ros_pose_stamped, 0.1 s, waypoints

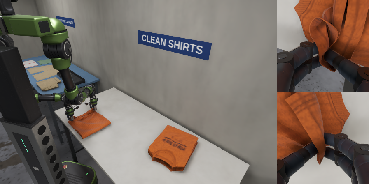R 461 -120 53, 17 29 -94, 47 81 34, 0, tips 0 -12 144, 12 6 146, -12 5 147. L 262 -3 54, 17 30 -94, -47 -81 -34, 0, tips 0 8 145, 12 -3 146, -12 -4 146. Base. Camera -703 -947 1017, 83 25 -50, 29 -96 -1
right_pose: {position: {x: 0.4610, y: -0.1199, z: 0.0534}, orientation: {x: 0.257, y: 0.951, z: 0.166, w: 0.043}}
right_gripper: {position: 0.0002}
right_thumb: {thumb_x: 0.0000, thumb_y: -0.0119, thumb_z: 0.1438}
right_index: {index_x: 0.0115, index_y: 0.0055, index_z: 0.1462}
right_middle: {middle_x: -0.0115, middle_y: 0.0052, middle_z: 0.1465}
left_pose: {position: {x: 0.2617, y: -0.0031, z: 0.0538}, orientation: {x: -0.951, y: 0.255, z: -0.045, w: 0.168}}
left_gripper: {position: 0.0000}
left_thumb: {thumb_x: 0.0000, thumb_y: 0.0083, thumb_z: 0.1448}
left_index: {index_x: 0.0115, index_y: -0.0032, index_z: 0.1458}
left_middle: {middle_x: -0.0115, middle_y: -0.0040, middle_z: 0.1457}
base: {forward: 0.0000, left: 0.0000, turn_left: 0.000}

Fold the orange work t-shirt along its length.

right_pose: {position: {x: 0.4627, y: -0.1169, z: 0.0407}, orientation: {x: 0.250, y: 0.952, z: 0.168, w: 0.046}}
right_gripper: {position: 0.0000}
right_thumb: {thumb_x: 0.0000, thumb_y: 0.0121, thumb_z: 0.1305}
right_index: {index_x: 0.0115, index_y: -0.0148, index_z: 0.1354}
right_middle: {middle_x: -0.0115, middle_y: -0.0164, middle_z: 0.1348}
left_pose: {position: {x: 0.2635, y: -0.0002, z: 0.0404}, orientation: {x: -0.951, y: 0.255, z: -0.046, w: 0.168}}
left_thumb: {thumb_x: 0.0000, thumb_y: -0.0179, thumb_z: 0.1290}
left_index: {index_x: 0.0115, index_y: 0.0163, index_z: 0.1351}
left_middle: {middle_x: -0.0115, middle_y: 0.0161, middle_z: 0.1348}
base: {forward: -0.0001, left: -0.0002, turn_left: 0.000}
